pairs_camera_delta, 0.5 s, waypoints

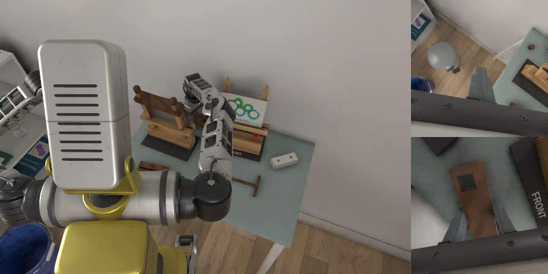R -42 -89 1285, 2 59 81, -65 62 -44, 42. L -465 -125 1021, 0 12 99, 100 -2 0, 0. Base. Camera 1006, -1 -59 -80

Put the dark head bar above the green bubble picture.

R: position x=-13 y=-69 z=-181 rotation rx=-10.8 ry=-5.7 rz=-7.6 grip=-10 | L: position x=+0 y=+0 z=+0 | base forward=+0 left=+0 turn_left=+0.0
